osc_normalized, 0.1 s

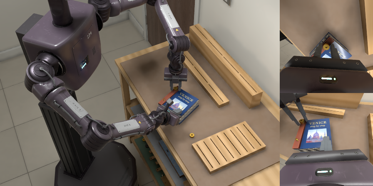R 482 157 75, 25 82 -52, 96 -29 0, 0. L 414 287 84, 0 0 -100, 95 31 0, 28. Base. Camera 874 -925 1498, -32 59 -74, 90 42 -6

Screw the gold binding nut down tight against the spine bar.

[0.000, 0.000, 0.000, 0.000, 0.000, 0.000, 1.00, 0.000, 0.000, 0.000, 0.000, 0.000, 0.000, 0.49, 0.000, 0.000, 0.000]
